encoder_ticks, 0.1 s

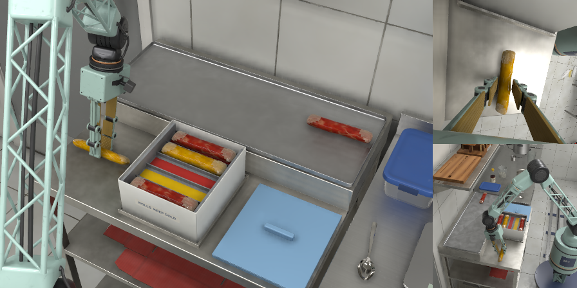R joints 66 35 108 8 54 -73, 318 -562 38, -1 31 -95, -1 95 31, 42. Torso joints 15. Base. Camera -560 349 1209, 35 -63 -69, -88 -48 0
2804,2446,3280,2142,2660,1217,42,15,0,0,2048

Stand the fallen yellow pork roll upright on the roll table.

2806,2447,3281,2145,2660,1215,42,15,0,0,2048
